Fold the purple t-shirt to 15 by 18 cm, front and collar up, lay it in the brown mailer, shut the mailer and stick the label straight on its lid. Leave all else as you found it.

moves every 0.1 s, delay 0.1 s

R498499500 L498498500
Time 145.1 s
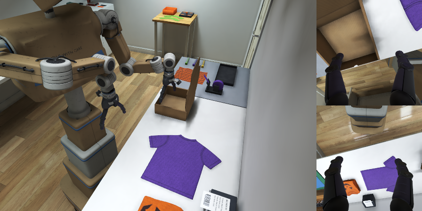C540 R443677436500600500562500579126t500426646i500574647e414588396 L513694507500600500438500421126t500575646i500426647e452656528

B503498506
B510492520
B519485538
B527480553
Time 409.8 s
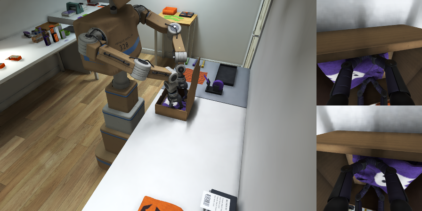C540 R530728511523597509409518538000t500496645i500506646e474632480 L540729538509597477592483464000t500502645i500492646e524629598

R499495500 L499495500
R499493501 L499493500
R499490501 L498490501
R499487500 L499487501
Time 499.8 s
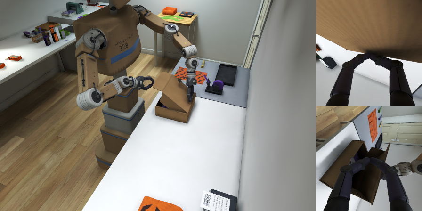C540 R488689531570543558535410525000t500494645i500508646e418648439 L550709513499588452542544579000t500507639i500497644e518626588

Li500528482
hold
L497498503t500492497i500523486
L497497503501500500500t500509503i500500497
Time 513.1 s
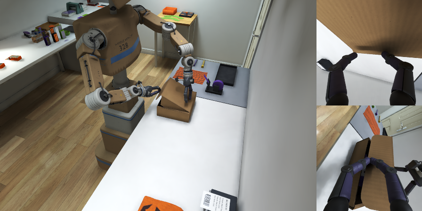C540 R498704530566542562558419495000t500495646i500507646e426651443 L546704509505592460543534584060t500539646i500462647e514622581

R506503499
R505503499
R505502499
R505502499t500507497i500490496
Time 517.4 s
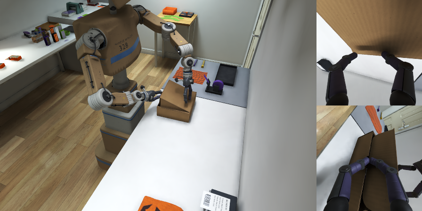C540 R503712529566542562557418495000t500493645i500506646e428654446 L546705509506592461543533584060t500539646i500462647e514622581

R499502501
R500502501
R500501501
R500501501
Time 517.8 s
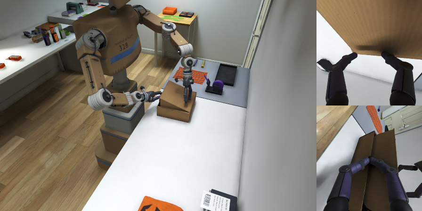C540 R502713529566542562558418495000t500493645i500506646e428655446 L546705509506592461543533584059t500538646i500462647e514622582

hold
hold
L497503502
hold
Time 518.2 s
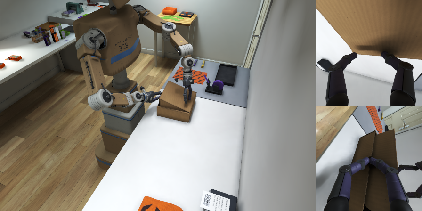C540 R502714529566542562558418495000t500493645i500506646e427655446 L546705509506592461543533584059t500538646i500462647e514622582

hold
R496498503t500501499e502498499 Lt500505500
R492497505t500495500i500506500
R490495505t500483501i500517501
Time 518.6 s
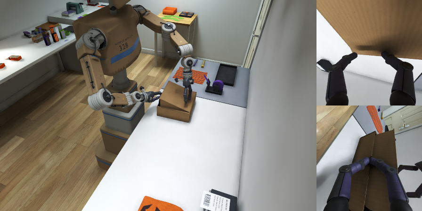C540 R501714529566542562558418495000t500493645i500507646e428655446 L546705509506592461543533584059t500538646i500462647e514622581

R491494504t500477501i500523501 Lt500505501
R493493502500500501500
R495492501499501503500t500491500
R496488499498502506500t500498500i500503500
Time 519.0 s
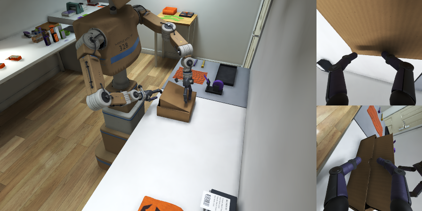C540 R498711530566543562558419494041t500470646i500528647e426654445 L546705509506592461543533584060t500539646i500462647e514622581

R496484497497502508500
R497480496497502508500t500501500
R498478496496502508500i500499500
R498478497496503509500
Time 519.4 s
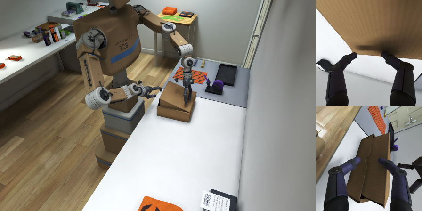C540 R497705528563553558567426495043t500470646i500530647e427649442 L546705509506592461543533584060t500539646i500462647e514622581

R499480497497503509500t500501500
R501482498497502508500i500499500
R504483497497502508500t500501500 Lt500505502
R511485494497502508500e527472499
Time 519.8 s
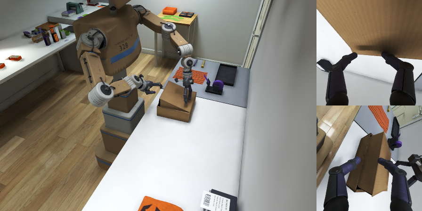C540 R497698526558562553575434496041t500471646i500529647e432641439 L546705509506592461543533584060t500539646i500462647e514622581

R519485489497502508500
R525485485496503508500
R526487484496503508500
R523489486497503508500 L497502502t500505500
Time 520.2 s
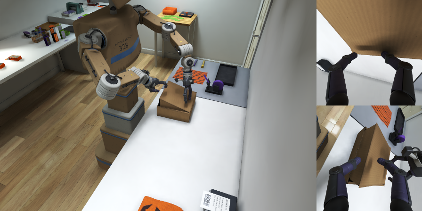C540 R505692521553571547581442496040t500471646i500528647e442630439 L546705509506592461543533584059t500538647i500462647e514622581

R518493490497502508500
R514496494497502506500
R510498497498501504500 Lt500504500
R507501499499501502500
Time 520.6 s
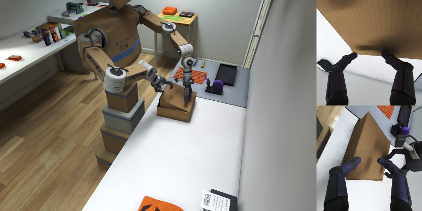C540 R512690516547577543587450495040t500471646i500528647e449623441 L546705509506592461543533584060t500539646i500462647e514622581

R505503499499501502500
R503506500499501502500 L497502503
R503506501499500502500 L497503503t500503501
R501504502
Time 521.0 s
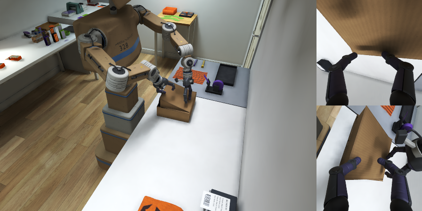C540 R514692516545579542588453495040t500471646i500528647e452622443 L546705509506592461543533584060t500539646i500462647e514622582

hold
hold
hold
R499500501
R498501502499501500500
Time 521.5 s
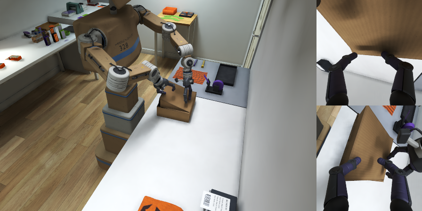C540 R515693516544579542588454495040t500471646i500528647e452623444 L546705509506592461543533584059t500538646i500462647e514622581

R497503502
R497504502
R498504502
R498504502
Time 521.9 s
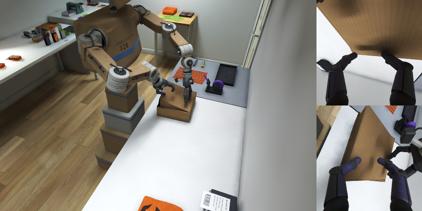C540 R514695516544580541588454495040t500472646i500528647e452624444 L546705509506592461543533584059t500538646i500462647e514622581

R498504502
R498504501
R498503501
R498503502 L498502503
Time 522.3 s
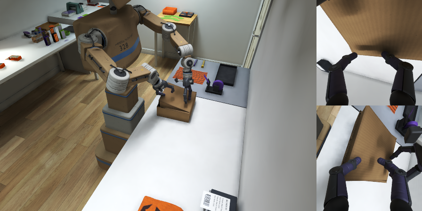C540 R513697516544580541588454495040t500472646i500528647e452625444 L546706509505592461543533584060t500539646i500462647e514623581

R498504502 L497502503
R498504502
R498504502 L497502502
R498503502e502499501
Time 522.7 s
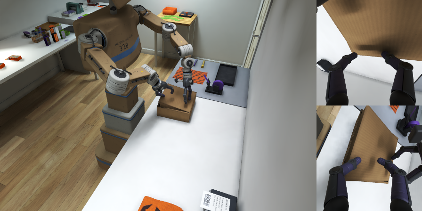C540 R513699516544580541588454495040t500472646i500528647e452627444 L546706509505592461543533584060t500539646i500462647e514623582

R498503501 L497502503t500503500
R499503501
R499504501
R498504502
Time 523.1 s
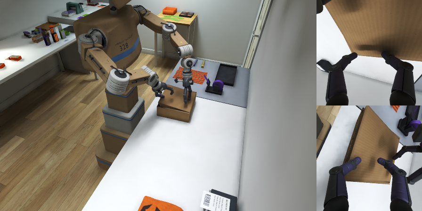C540 R512701516544580541588454495040t500472646i500528647e452627444 L546706509505592461543533584060t500539646i500462647e514623582

R498504502 L497502503
R499503502
R499503501
R499504501 L497502503
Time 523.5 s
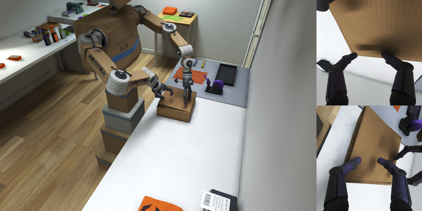C540 R512703517544580541588454495040t500472646i500528647e452628444 L545707509505592461543533584060t500539646i500462647e514623582

R498504501
R498504502 L497502503
R499503502 Lt500502501
R499503502 L497502503
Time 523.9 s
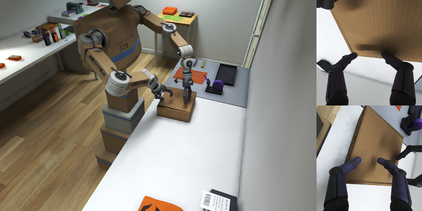C540 R512706517544580541588454495040t500472646i500528647e451630445 L545707509506592461543533584060t500539646i500462647e514623582

R499503501
R499504501 L497502502
R499504501 L497502502
R499504501
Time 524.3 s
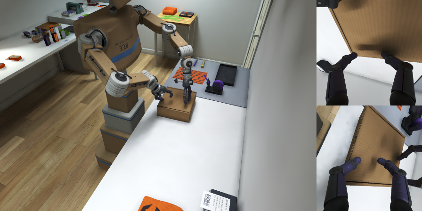C540 R512707517544580541588454495040t500472646i500528647e451631445 L545707510506592461543533584059t500538646i500462647e514624582

R499504501 L497502502
R500503501 L497502502
R500504501 Lt500503500
R500504501t500498501 L497503503
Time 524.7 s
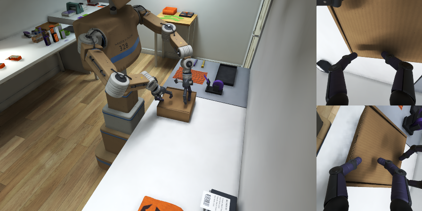C540 R511709517544580541589454495038t500473645i500528647e451632445 L545707510506592461543533584059t500538646i500462647e514624581

R500499501t500497502
R501498501t500495502 L497502502
hold
Rt500496501 Lt500504501
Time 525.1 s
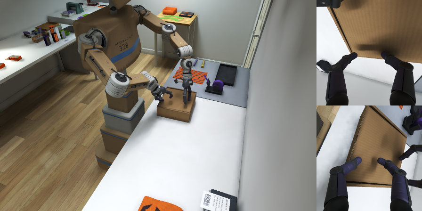C540 R511709517544580541589454495039t500473646i500528647e451632445 L545708510506592461543533584059t500538645i500462647e514624582

Rt500496501
R500500501500500500500
Rt500499501i500499500
R499497501t500503500i500494499 L497499503
R499494501t500507498i500489497 L497496503
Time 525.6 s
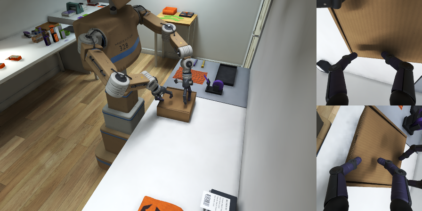C540 R511708517544580541589454495039t500473646i500528647e451632445 L545707510506592461543533584059t500538646i500462647e514624582

R499490501t500501500i500499500 L498493504
R497489501t500498500 L498490505
R497488500 L498488505t500499500
R497488500 L498486506t500498500
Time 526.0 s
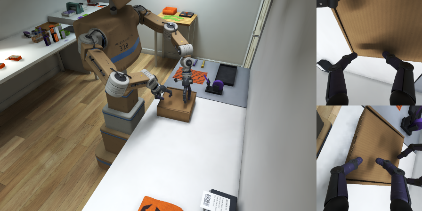C540 R511705516544580541589454495034t500474646i500525646e451631444 L545705510505592461542534584062t500541646i500462647e517623584

R497487498 L497485506
R496485497 L498484508
R496483494498502496500 L497483509
R496481490497504493500 L496481510
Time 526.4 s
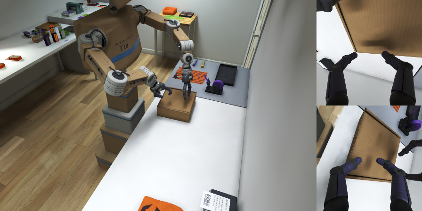C540 R510700515544580541588453495036t500473646i500526646e449628443 L544699512505592460542534584060t500539646i500462647e520619589

R496478483497505491500 L496477513
R496477476496506491500 L496476515
R497477469496506491500e473489483 L495475517
R498477465496506490500e468489483 L495475517
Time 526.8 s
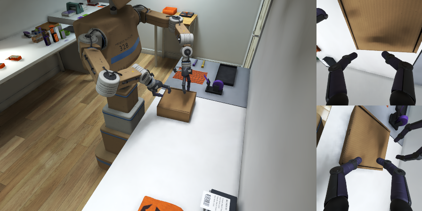C540 R509691506557575533581442491036t500473646i500526646e442625437 L543690517505592460542534584060t500539646i500462647e525615596

R499480462496506490500e464493484 L494477518
R500483461496506490500e462497486 L494479518
R501489462496506490500e463501489 L494482517
R502493463496506490500e466503493 L495485515
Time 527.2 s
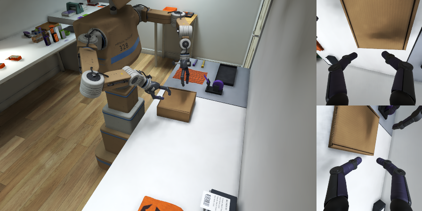C540 R509683489570568523571431488036t500473646i500526646e427621430 L541681524506592460542534584060t500539646i500462647e529610604

R502498465496505490500e470505496 L495488514
R503498465496505490500e474505498 L495489513
R503499464496506490500e477505499 L495490513
R505498463496506490500e482504500 L495489512
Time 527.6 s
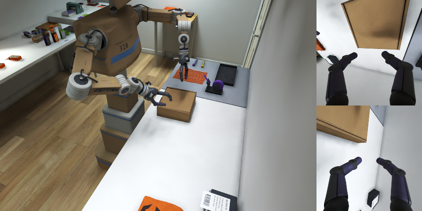C540 R511682473580558514560421487036t500473646i500526646e414623428 L539677529505592460542534584060t500539646i500462647e531608610

R505499463496506490500e488504501 L495490512
R506499464497506491500 L495492512
R507499465497505491500 L495493511
R507499467497505491500 L495493510
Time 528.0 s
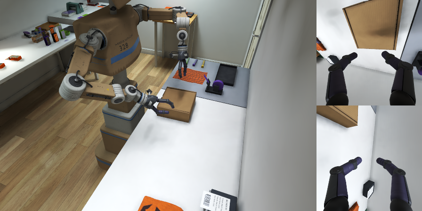C540 R514682457588548505548413486036t500473646i500526646e407624428 L537673534505592460542534584060t500539646i500462647e532606614

R507499468496505492500 L495494509
R508499468497505492500 L495495509
R508499470497504492500 L496496508
R508499472497504493500 L496496507
